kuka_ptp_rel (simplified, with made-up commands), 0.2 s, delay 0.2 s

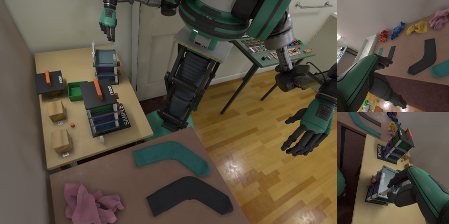R joints -45 9 64 129 80 -87 -60, 151 -446 1020, 3 1 -100, 89 45 3, 6, tips 15 37 123, 23 59 125, 6 58 125, -10 43 56, -22 42 51. L joints -2 45 35 124 55 -97 3, 380 431 1176, 0 0 -100, -100 0 0, 96, tips 15 12 123, 21 -106 124, 4 -106 126, -13 -107 122, -28 -104 102. Torso joints 425. Base. Camera 836 139 1599, -58 -14 -80, -45 87 18

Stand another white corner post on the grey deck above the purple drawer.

R: GRIP(0.0)
